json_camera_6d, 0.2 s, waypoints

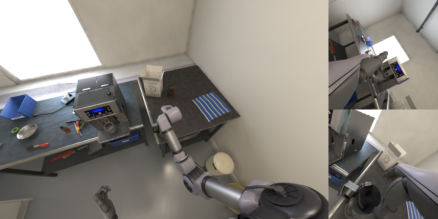R 5 53 783, 0 54 84, -28 -81 52, 96, tips 15 -12 123, 26 105 125, 5 106 125, -11 40 66, -27 38 59. L -311 458 637, 26 -90 33, 96 21 -18, 0, tips 65 -96 80, 24 -80 105, 5 -84 111, -14 -78 106, -33 -68 91. Base. Head -31 56. Camera 963, 0 -56 -83
{"right": {"position": [0.005, 0.053, 0.783], "rotation": [-0.959, 0.236, -0.154, -0.282, -0.806, 0.520], "gripper": 0.096, "thumb": [0.015, -0.012, 0.123], "index": [0.026, 0.105, 0.125], "middle": [0.005, 0.106, 0.125], "ring": [-0.011, 0.040, 0.066], "little": [-0.027, 0.038, 0.059]}, "left": {"position": [-0.311, 0.458, 0.637], "rotation": [-0.091, -0.369, -0.925, 0.960, 0.215, -0.180], "gripper": 0.000, "thumb": [0.065, -0.096, 0.080], "index": [0.024, -0.080, 0.105], "middle": [0.005, -0.084, 0.111], "ring": [-0.014, -0.078, 0.106], "little": [-0.033, -0.068, 0.091]}, "base": [0.000, 0.000, 0.000], "head": [-0.544, 0.972]}

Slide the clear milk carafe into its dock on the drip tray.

{"right": {"position": [0.005, 0.053, 0.783], "rotation": [-0.959, 0.236, -0.154, -0.282, -0.806, 0.520], "gripper": 0.096, "thumb": [0.015, -0.013, 0.123], "index": [0.026, 0.106, 0.125], "middle": [0.005, 0.106, 0.125], "ring": [-0.011, 0.040, 0.066], "little": [-0.027, 0.037, 0.059]}, "left": {"position": [-0.311, 0.458, 0.637], "rotation": [-0.090, -0.369, -0.925, 0.960, 0.215, -0.179], "gripper": 0.000, "thumb": [0.064, -0.095, 0.079], "index": [0.024, -0.080, 0.105], "middle": [0.005, -0.084, 0.111], "ring": [-0.014, -0.079, 0.106], "little": [-0.033, -0.068, 0.091]}, "base": [0.005, -0.001, -0.015], "head": [-0.543, 0.973]}
